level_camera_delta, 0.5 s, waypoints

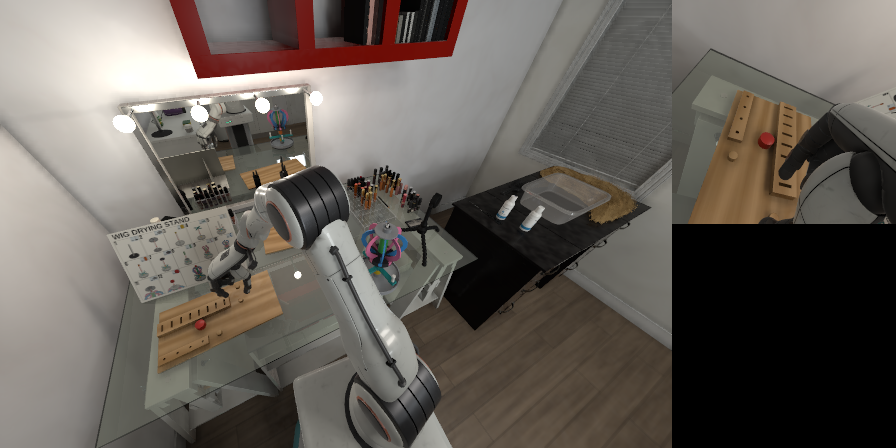R -360 733 413, 4 99 -12, -98 1 -21, 30, tips 21 31 177, 22 103 178, 9 62 106, -14 57 94, -30 55 84. Base. Camera 872, 0 69 72, 100 0 0

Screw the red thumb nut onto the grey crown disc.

R340572456514470506500t500500499i500500500m500500499r500500499l500500500 B500500500
